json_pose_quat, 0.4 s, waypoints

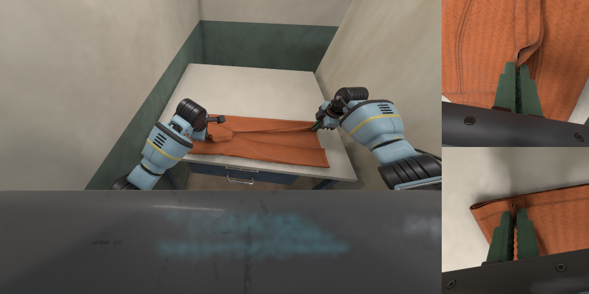R 589 -453 183, 22 1 -97, -97 14 -22, 6. L 526 68 207, 38 -11 -92, -91 12 -39, 3. Base. Head 0 54. Camera 93 0 714, 58 0 -81, 0 -100 0
{"right": {"position": [0.589, -0.453, 0.183], "rotation": [0.087, -0.653, 0.749, -0.071], "gripper": 0.006}, "left": {"position": [0.526, 0.068, 0.207], "rotation": [0.113, -0.641, 0.741, -0.169], "gripper": 0.003}, "base": [0.000, 0.000, 0.000], "head": [0.000, 0.950]}

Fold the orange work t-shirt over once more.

{"right": {"position": [0.589, -0.454, 0.177], "rotation": [0.095, -0.653, 0.748, -0.079], "gripper": 0.007}, "left": {"position": [0.526, 0.066, 0.191], "rotation": [0.111, -0.640, 0.741, -0.168], "gripper": 0.001}, "head": [0.001, 0.950]}
